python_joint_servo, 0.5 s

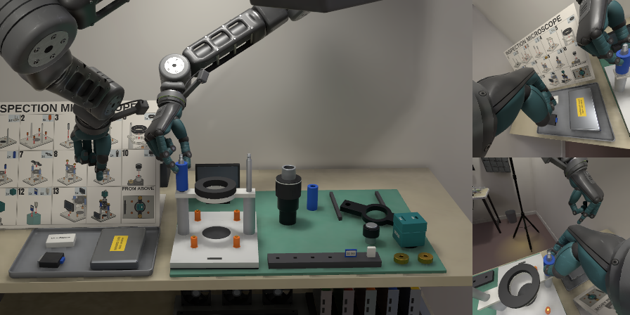R joints 52 20 -97 79 109 -47 -40, 316 60 183, -50 1 -87, 2 100 0, 10, tips 15 29 124, 15 63 125, 7 45 63, -10 43 56. L joints 23 68 -72 119 11 -36 55, 375 231 199, 0 0 -100, -90 43 0, 0, tips 21 -44 80, 17 -48 125, 6 -43 75, -10 -40 66. Torso joints 627. Base. Camera -635 1030 701, 59 -72 -35, -77 -63 -1
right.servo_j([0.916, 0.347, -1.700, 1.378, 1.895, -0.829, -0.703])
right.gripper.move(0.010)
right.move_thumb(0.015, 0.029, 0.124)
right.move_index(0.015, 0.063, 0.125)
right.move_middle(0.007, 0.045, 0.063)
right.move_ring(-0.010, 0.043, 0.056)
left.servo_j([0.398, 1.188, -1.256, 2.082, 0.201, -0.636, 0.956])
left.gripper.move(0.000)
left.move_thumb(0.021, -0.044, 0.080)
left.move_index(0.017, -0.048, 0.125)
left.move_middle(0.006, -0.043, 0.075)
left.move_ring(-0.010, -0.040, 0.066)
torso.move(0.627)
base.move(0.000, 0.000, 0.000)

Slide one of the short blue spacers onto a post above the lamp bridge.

right.servo_j([0.905, 0.339, -1.697, 1.361, 1.892, -0.828, -0.713])
right.gripper.move(0.000)
right.move_thumb(0.016, 0.041, 0.120)
right.move_index(0.017, 0.051, 0.122)
